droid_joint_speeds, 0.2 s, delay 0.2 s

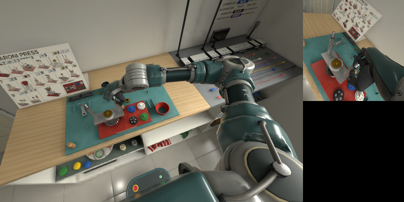R joints 74 45 -83 124 52 -61 58, 464 15 188, -6 18 -98, 87 49 4, 5, tips 19 33 106, 19 60 108, 7 45 63, -10 43 56, -22 42 51. Torso joints 731. Base. Camera 121 -29 641, 53 -20 -83, -36 -93 0

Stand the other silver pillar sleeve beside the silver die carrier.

[0.00, 0.00, 0.00, 0.00, 0.00, 0.00, 0.00, 0.93, -0.005, -0.042, 0.019, -0.007, 0.048, 0.020, 0.000, 0.000, 0.000, 0.000, 0.000, 0.000, 0.000, 0.000, 0.000, 0.000, 0.000, 0.000, 0.00]
